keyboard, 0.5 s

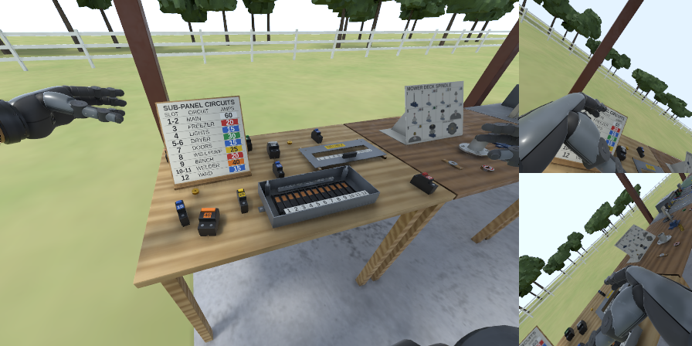R 429 165 305, -76 20 62, 64 5 77, 96, tips 17 -13 122, 29 106 124, 6 107 125, -13 40 67. L -292 126 384, 84 27 46, 47 5 -88, 96, tips 17 13 122, 29 -106 124, 6 -107 125, -18 -107 121. Base. Camera 497, 0 61 79, 100 0 0

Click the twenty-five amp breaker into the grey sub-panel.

R> a22 r24 w18 i1 q2 j12
